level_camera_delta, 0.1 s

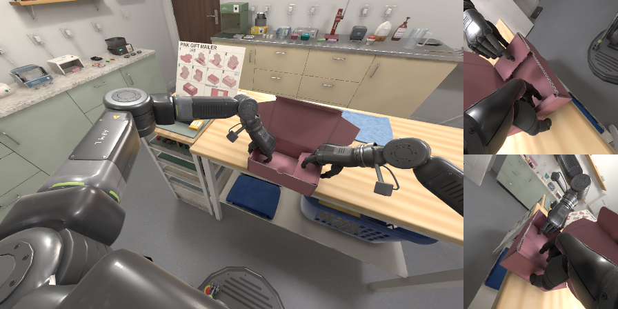R 263 440 326, -11 97 22, -85 -20 49, 32, tips 15 14 125, 15 80 126, 7 43 74, -10 41 66, -21 39 60. L 95 480 426, -9 97 22, -85 -19 49, 29, tips 15 -16 124, 15 -77 125, 6 -44 75, -10 -40 66, -22 -39 60. Base. Head 24 44. Camera 1354, -2 74 68, 100 3 0

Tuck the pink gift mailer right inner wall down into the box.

R499506501491500485499t500500500i500500500m500500500r500500499l500500500 L498509499500500502506t500500500i500489501m500500500r500500500l500500500 B500500500
